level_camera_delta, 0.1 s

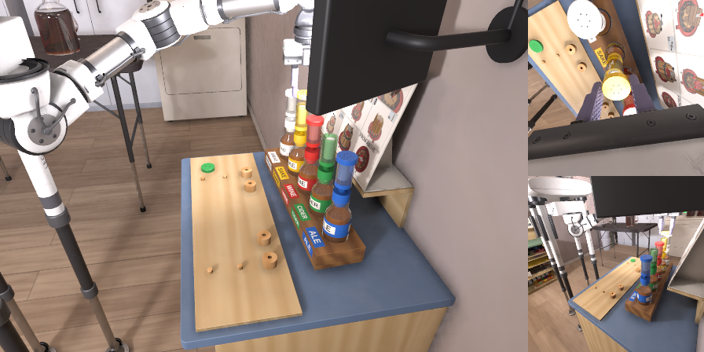R 104 326 862, 1 100 0, 100 -1 3, 40. Base. Camera 606, 0 56 83, 100 -1 0

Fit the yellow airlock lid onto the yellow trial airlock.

R497509501500500500494 B500500500
